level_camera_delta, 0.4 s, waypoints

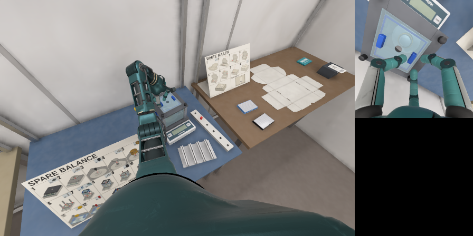R -98 562 526, 3 100 4, -82 5 -58, 36, tips 0 -27 153, 22 13 152, -23 13 152. Base. Camera 781, 0 81 59, 100 0 0

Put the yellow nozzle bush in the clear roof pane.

R500477500500500500504t500498500i502501501m498501500 B500500500
